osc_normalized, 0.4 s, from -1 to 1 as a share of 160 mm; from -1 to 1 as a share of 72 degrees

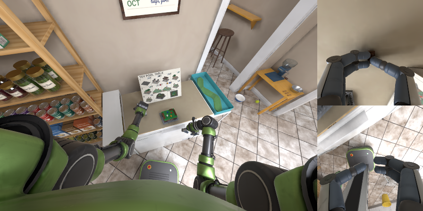R 401 -198 118, 0 0 -100, 0 -100 0, 15, tips 0 -17 129, 12 16 131, -12 16 131. L 590 218 19, 0 0 -100, 92 40 0, 0, tips 0 9 129, 12 -8 131, -12 -8 130. Base. Camera 103 9 946, 54 7 -84, 13 -99 0

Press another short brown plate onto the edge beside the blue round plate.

[0.000, 0.000, 0.000, 0.000, 0.000, 0.000, 0.75, 0.000, 0.000, 0.000, 0.000, 0.000, 0.000, 0.000, 0.000, 0.000, 0.000, 0.000, 0.000, 0.000, 0.000, 0.000, 1.00, 0.000, -0.014, -0.009, 0.000, 0.007, -0.003, 0.000, 0.006, -0.004, 0.000, 0.000, 0.000]
